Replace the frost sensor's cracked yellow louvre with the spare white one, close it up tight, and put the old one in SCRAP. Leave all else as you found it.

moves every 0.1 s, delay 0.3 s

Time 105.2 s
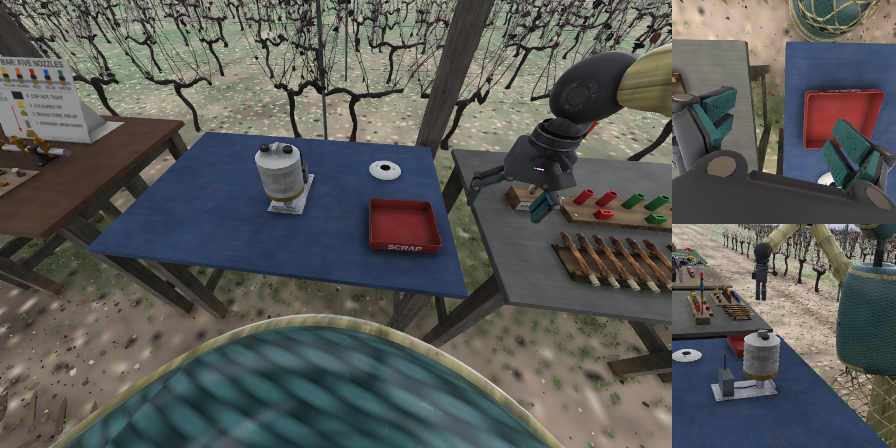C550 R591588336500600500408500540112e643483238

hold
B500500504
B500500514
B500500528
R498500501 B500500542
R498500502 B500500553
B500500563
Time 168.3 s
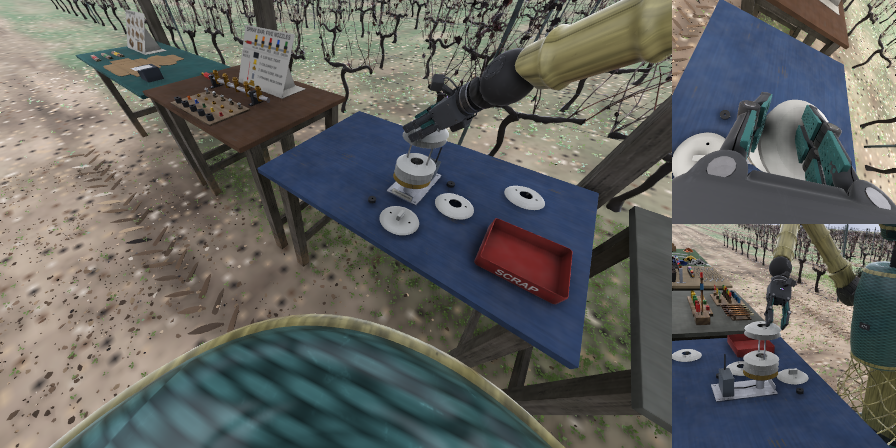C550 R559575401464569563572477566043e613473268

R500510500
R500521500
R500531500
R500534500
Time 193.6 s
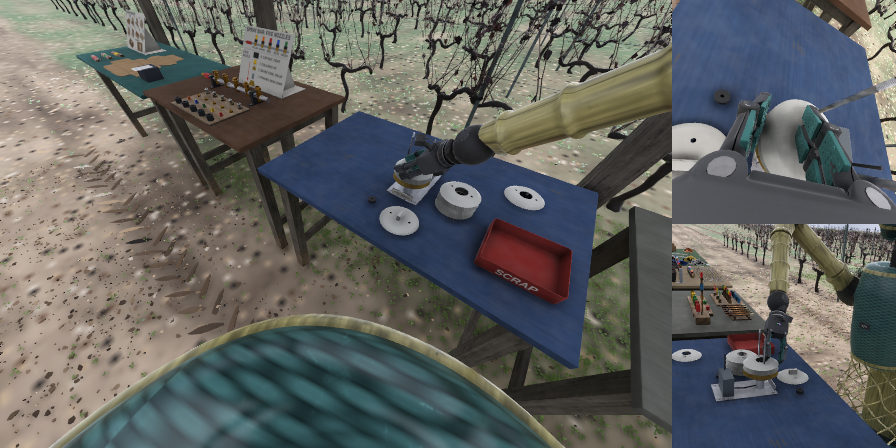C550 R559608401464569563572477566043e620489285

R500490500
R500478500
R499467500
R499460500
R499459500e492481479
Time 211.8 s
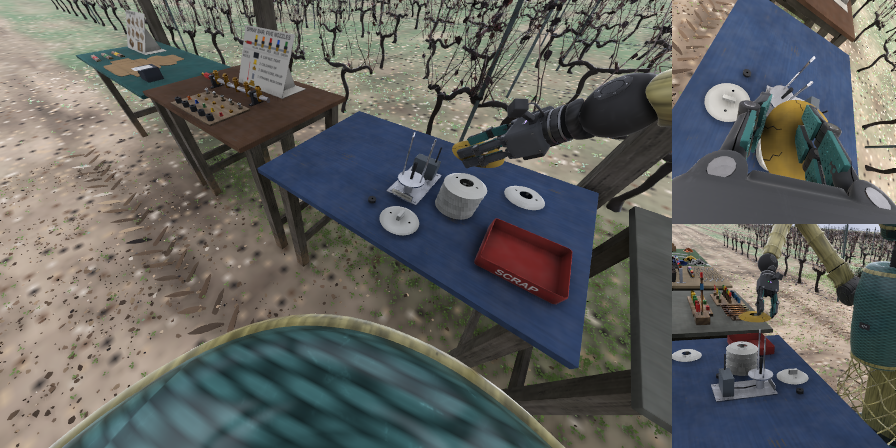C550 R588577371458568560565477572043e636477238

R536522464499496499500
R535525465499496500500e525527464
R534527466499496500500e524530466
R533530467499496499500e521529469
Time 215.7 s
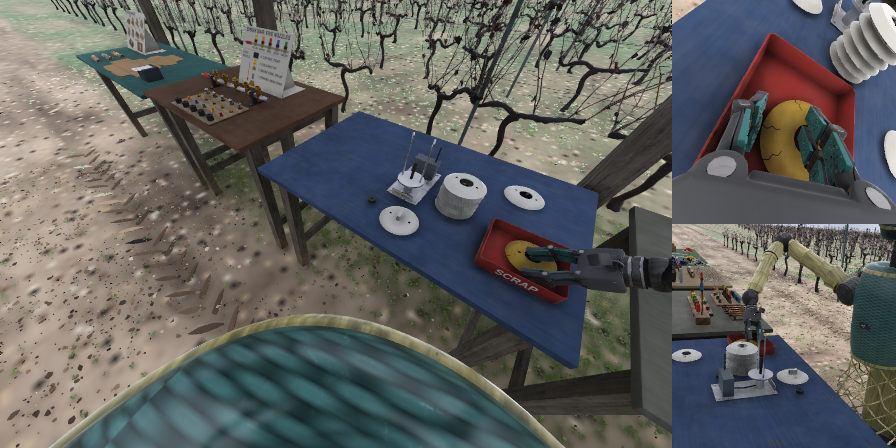C550 R632631325449569551552478582052e672523197

R505486515500503500500
R513489530500506500500
R517489541500508500500
R520488547500509500500
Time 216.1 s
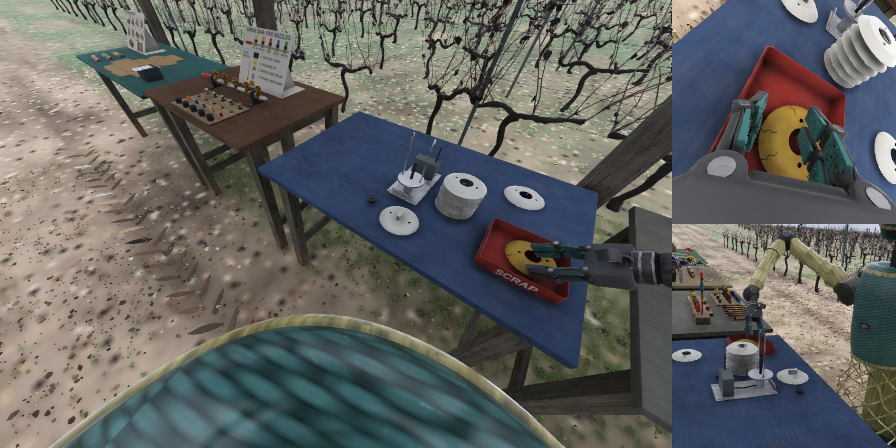C550 R632625325449569552553477582052e671520195

R520490549501510500500e499495536
R521494550501510500500e499498538
R522498550501510500500e498499541
R522500550501510500500e497499542
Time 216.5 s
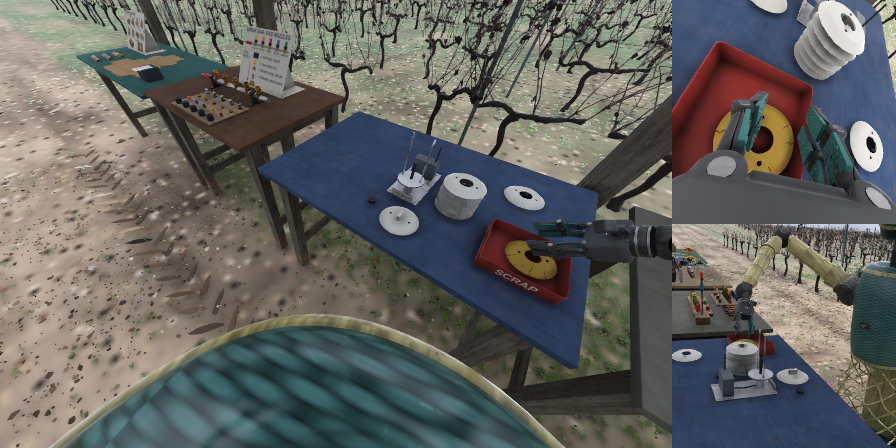C550 R638620341455569556561478576052e670516207

R521501550501510499500e496501542
R521502550500510499500e495502543
R521503549500510500500e494503543
R521504548501510500500
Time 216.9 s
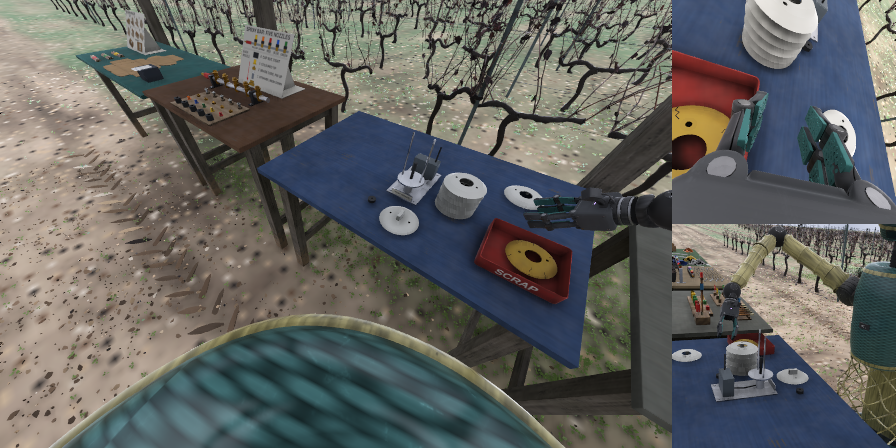C550 R648618362463569562571478567052e669515224

R520505545501510499500
R514509532501507499500
R507512518501504499500
R504511507
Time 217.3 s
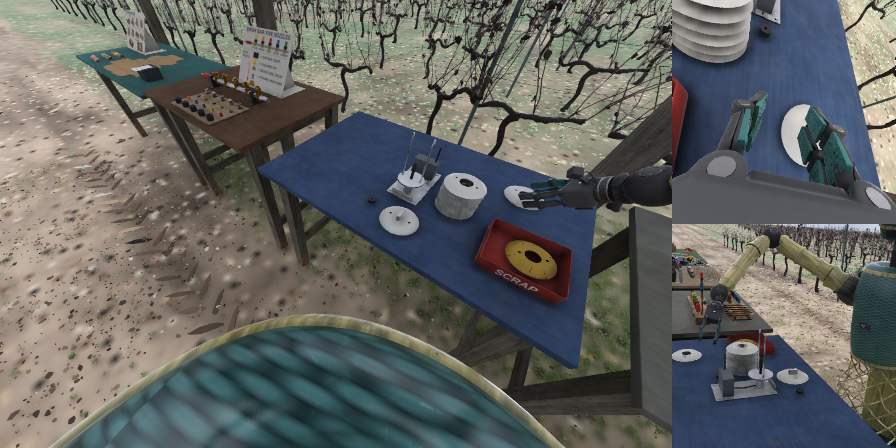C550 R657620383472569567580479556052e666516243

R501508502
hold
hold
hold
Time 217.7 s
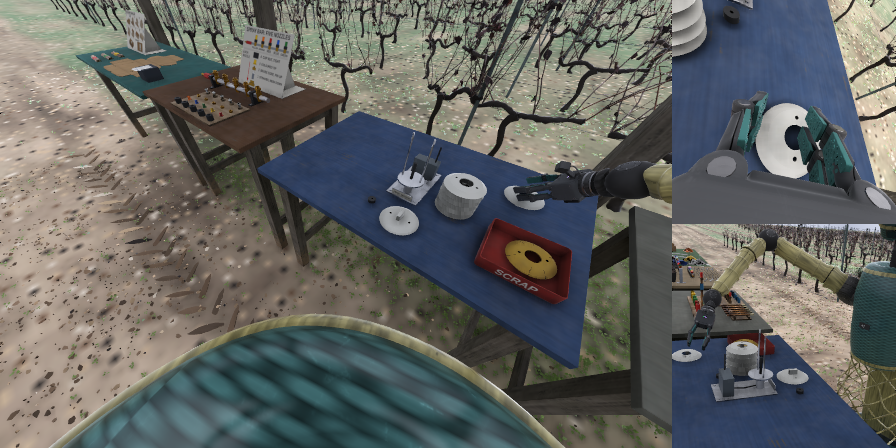C550 R661624393477569569583478551052e665519253

hold
R500500500
hold
hold
hold
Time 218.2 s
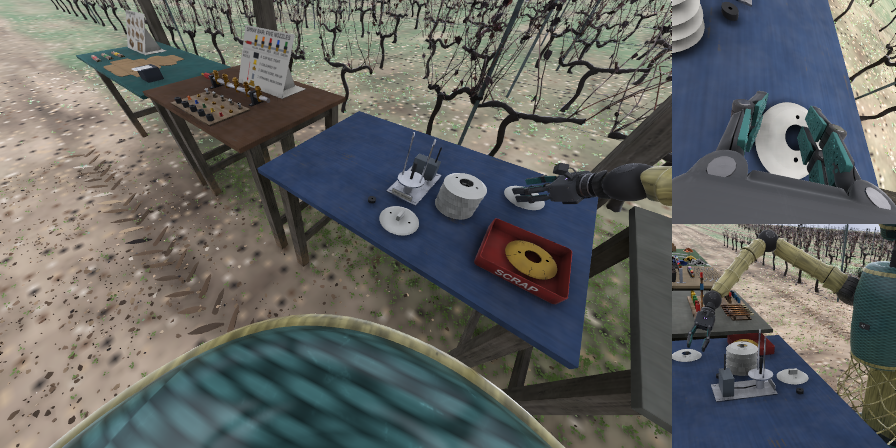C550 R662625393477569569583477550052e665520253

R496506500
R493512501500499500500
R495514501500498500500
R498511501
R500508500
R500505501
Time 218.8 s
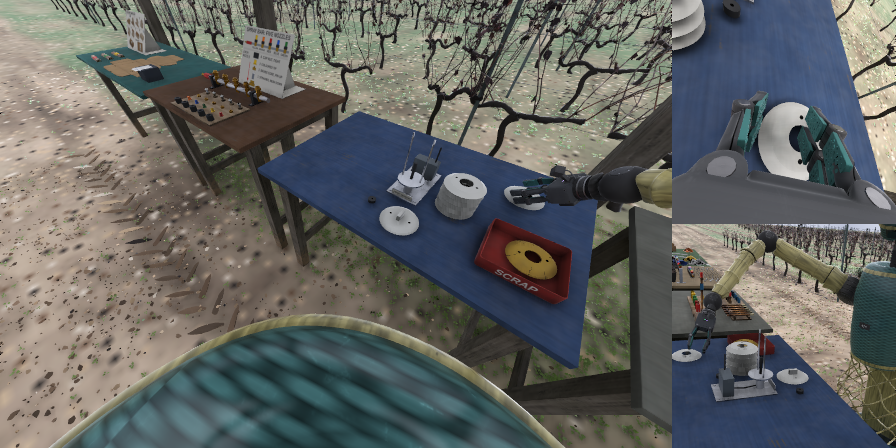C550 R660628393477569569583477551052e666521254

R500502501
hold
hold
R500502501500500500485
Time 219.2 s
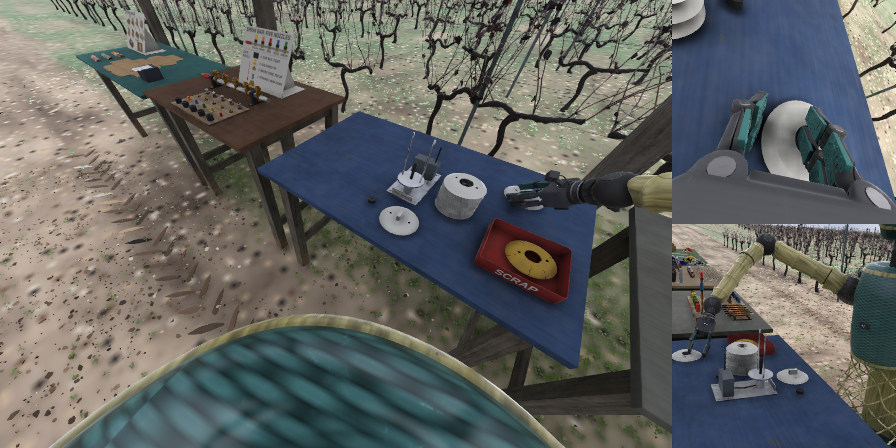C550 R660632393476569568583477552052e667525255

hold
hold
hold
hold
hold
